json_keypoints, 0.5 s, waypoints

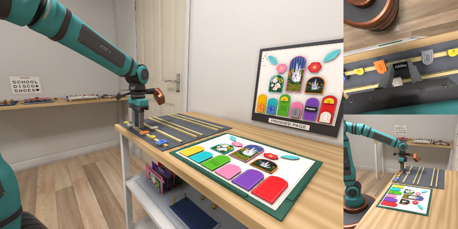R 527 -100 35, 0 0 -100, 57 82 0, 37. Base. Camera -111 -457 249, 93 29 -23, 30 -95 1
{"arm": {"points": [526.6, -100.6, 155.2, 510.5, -123.9, 35.1, 542.9, -76.8, 35.3]}, "base": [0.0, 0.0, 0.000]}

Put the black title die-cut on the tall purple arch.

{"arm": {"points": [435.4, -267.7, 174.9, 420.9, -288.7, 54.9, 450.0, -246.4, 55.0]}, "base": [0.0, -0.3, 0.000]}
